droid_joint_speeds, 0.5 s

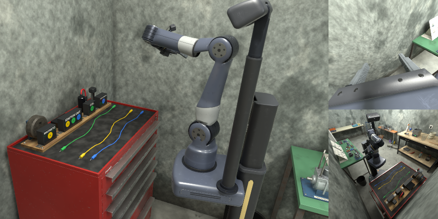R joints 23 0 84 -62 103 -91, 232 -283 393, -50 -72 -48, -83 56 3, 88. Torso joints 538. Base. Camera 118 1097 695, 10 -91 -41, -99 -15 8

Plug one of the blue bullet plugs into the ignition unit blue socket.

[-0.44, 0.12, -0.18, 0.65, 0.32, 0.28, 0.71, 0.000, 0.000, 0.000, 0.000]
